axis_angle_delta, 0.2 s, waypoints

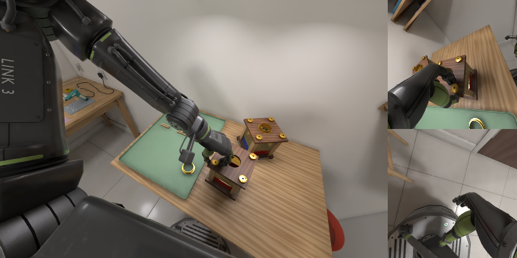R -64 -311 445, 37 52 -77, -38 -67 -64, 96, tips 15 -12 123, 21 106 124, 4 106 125, -13 107 122, -28 104 102. L 324 24 1016, 0 1 -100, -26 97 1, 30, tips 15 -24 124, 24 -69 125, 6 -69 125, -10 -40 66, -21 -39 59. Base. Head 19 48. Camera 94 25 1424, 63 22 -74, 32 -95 0

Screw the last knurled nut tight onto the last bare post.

right position: 0.0 -0.1 0.0; rotation: -0.89 -0.25 0.39 0.1; index: 0.0 0.0 0.0; ring: 0.0 0.0 0.0
left position: -0.2 -0.1 0.0; rotation: -0.04 0.12 0.99 4.6; gripper: 3.0; thumb: 0.0 0.0 0.0; index: 0.0 0.1 0.0; middle: 0.0 0.1 0.0; ring: 0.0 0.0 0.0; little: 0.0 0.0 0.0
base: 0.0 0.0 0.0
